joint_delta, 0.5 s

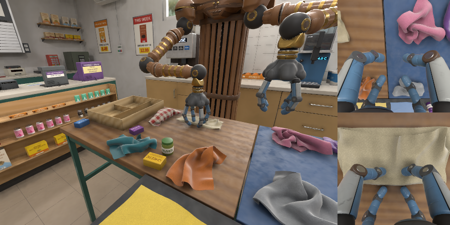R joints 22 55 -101 105 53 -90 41, 495 73 19, 0 0 -100, 70 71 0, 60, tips 0 -40 179, 40 0 179, 0 40 179, -39 0 179. L joints 78 87 -105 120 80 -79 -2, 540 426 189, 0 0 -100, -71 71 0, 70, tips 0 45 179, 45 0 179, 0 -45 179, -44 0 179. Torso joints 435. Base. Camera 1256 401 391, -77 -53 -36, -56 83 -2

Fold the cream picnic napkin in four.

R500498498499497502500489t500506498i491500497m500490496r509500496 L500500500499500500500499t500500500i500500500m500500500r500500500 B500500500
